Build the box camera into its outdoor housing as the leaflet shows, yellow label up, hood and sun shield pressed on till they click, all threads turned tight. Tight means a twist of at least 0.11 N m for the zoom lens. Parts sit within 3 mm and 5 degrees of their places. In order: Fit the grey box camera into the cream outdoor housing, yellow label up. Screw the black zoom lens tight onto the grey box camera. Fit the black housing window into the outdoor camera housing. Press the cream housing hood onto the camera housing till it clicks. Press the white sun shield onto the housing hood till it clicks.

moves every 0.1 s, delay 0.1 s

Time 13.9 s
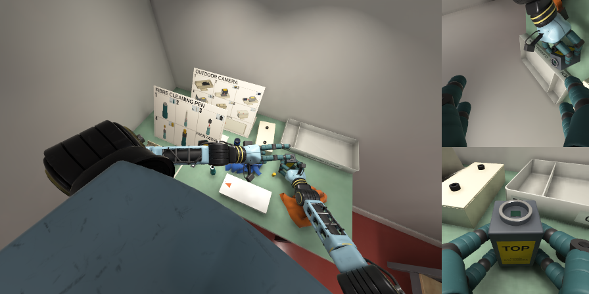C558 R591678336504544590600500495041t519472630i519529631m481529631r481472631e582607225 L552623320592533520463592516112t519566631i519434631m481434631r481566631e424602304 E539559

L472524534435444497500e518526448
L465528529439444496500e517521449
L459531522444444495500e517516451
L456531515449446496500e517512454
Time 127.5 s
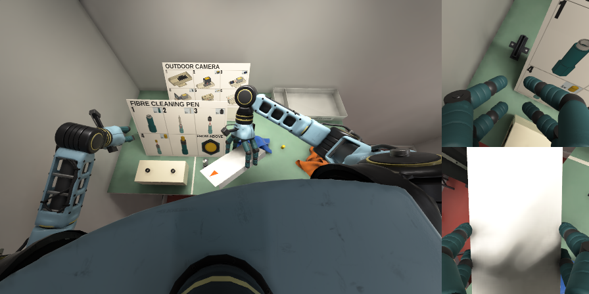C565 R518633302497575434443553563099t519443631i519558631m481560632r481442632e585597298 L406630320480586546592500539018t518517631i519483631m481483631r481517631e404603222 E486566

R423493494510513502500e459484529
R423497493513516502500e458493517
R423502491516520502500e457501507
R423506489519522503500e456507500
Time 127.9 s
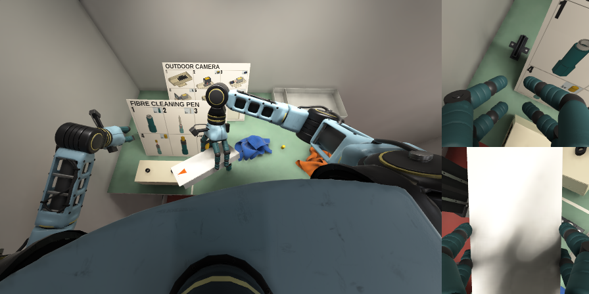C565 R496631301492580440448548571099t519443631i519558631m481560632r481442632e571592308 L406630320480586546592500539018t518517631i519483631m481483631r481517631e404603222 E486566

R423511488521525503500e454511493
R424515487522526504500
R426521486522526504500
R430526485522525504500
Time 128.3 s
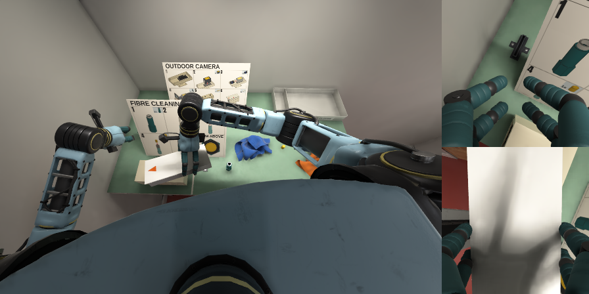C565 R467635298478591466471528592099t519443631i519558631m481560632r481442632e555594307 L406629320480586546592500539018t518517631i519483631m481483631r481517631e404603222 E486566

R439530486520522504500
R451531487517519504500
R468529491511512503500
R484526495506507502500
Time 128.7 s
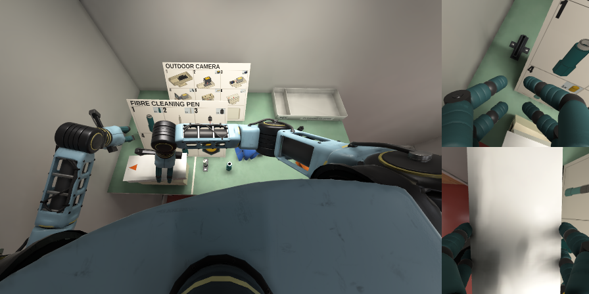C565 R448643295470595491494508599099t519443631i519558631m481560632r481442632e540597301 L406629320480586546592500539018t518517631i519483631m481483631r481517631e404603222 E486566

R495518498
hold
hold
hold
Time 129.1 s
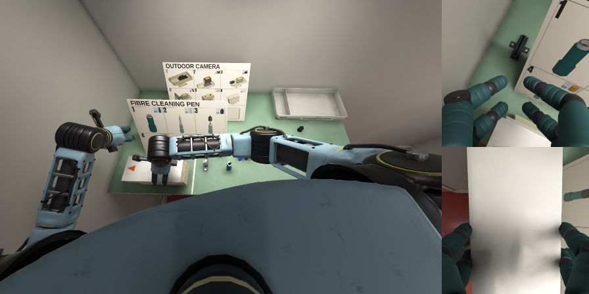C565 R442651294469595500502501600099t519443631i519558631m481560632r481442632e536598297 L406629320480586546592500539018t518517631i519483631m481483631r481517631e404603222 E486566

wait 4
R502499499
hold
Rt500531501m500457502
hold
hold
R502500500501500499500
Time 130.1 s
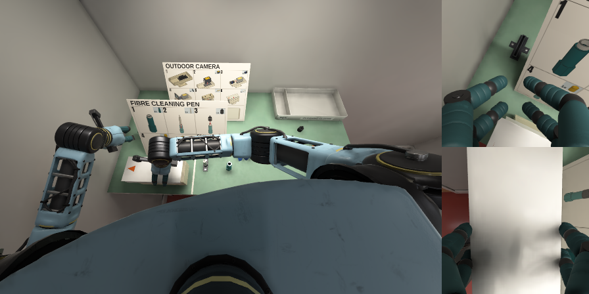C565 R442652294468595500502501600099t519443631i519558631m481560632r481442632e536598297 L406629320480586546592500539018t518517631i519483631m481483631r481517631e404603222 E486566

R502501500501500498500
R502503500501500498500
R501505499
R501507499
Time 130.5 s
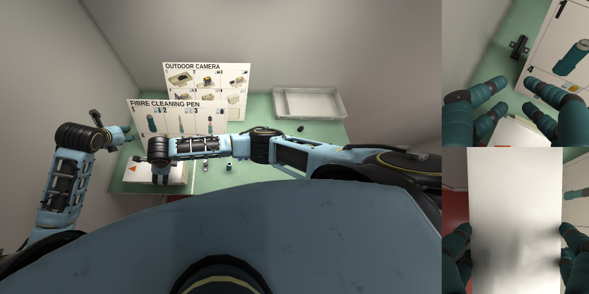C565 R442652294470595501502500600099t519443631i519558631m481560632r481442632e535598297 L406629320480586546592500539018t518517631i519483631m481483631r481517631e404603222 E486566

R501507499
R502508499
R502507499
R502505499
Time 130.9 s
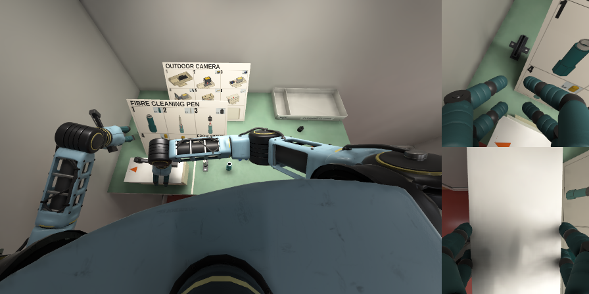C565 R442655294470595501502500600099t519443631i519558631m481560632r481442632e535599296 L406629320480586546592500539018t518517631i519483631m481483631r481517631e404603222 E486566

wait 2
R501506499
R501509499
R501511499
R502513499
